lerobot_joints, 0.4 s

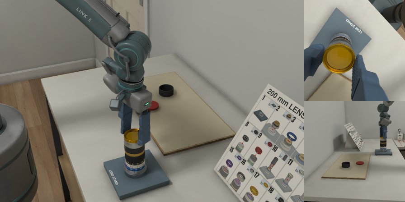R joints 36 24 108 5 55 -62, 428 -266 158, -6 12 -99, -39 91 13, 55. Torso joints 163. Base. Camera 172 -1038 757, 33 78 -53, 92 -40 0
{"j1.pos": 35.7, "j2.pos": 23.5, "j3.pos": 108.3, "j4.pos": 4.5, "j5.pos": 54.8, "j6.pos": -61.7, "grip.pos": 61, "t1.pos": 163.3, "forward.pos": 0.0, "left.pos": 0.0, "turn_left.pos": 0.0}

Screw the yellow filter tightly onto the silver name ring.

{"j1.pos": 36.2, "j2.pos": 22.9, "j3.pos": 109.4, "j4.pos": 10.2, "j5.pos": 48.9, "j6.pos": -11.3, "grip.pos": 46, "t1.pos": 163.3, "forward.pos": 0.2, "left.pos": -0.1, "turn_left.pos": 0.0}
